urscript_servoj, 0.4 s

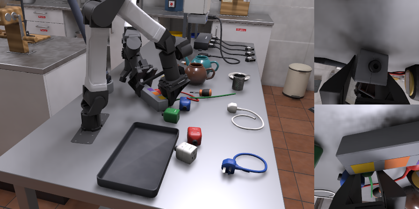R joints 40 6 121 35 91 1, 301 -102 24, 25 18 -95, -62 78 -1, 33. L joints 75 -2 142 -1 109 23, 189 -22 14, 48 -52 -71, 71 71 -3, 47. Camera 370 -1062 488, -10 89 -45, 99 13 3
servoj([0.6956, 0.0990, 2.1116, 0.6169, 1.5906, 0.0169]) # right
rq_move(143) # right
servoj([1.3047, -0.0325, 2.4726, -0.0255, 1.9076, 0.4030]) # left
rq_move(95) # left

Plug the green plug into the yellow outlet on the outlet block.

servoj([0.6969, 0.0960, 2.0891, 0.6292, 1.5794, 0.0218]) # right
rq_move(177) # right
servoj([1.2952, -0.0713, 2.4763, -0.0011, 1.8780, 0.3846]) # left
rq_move(135) # left
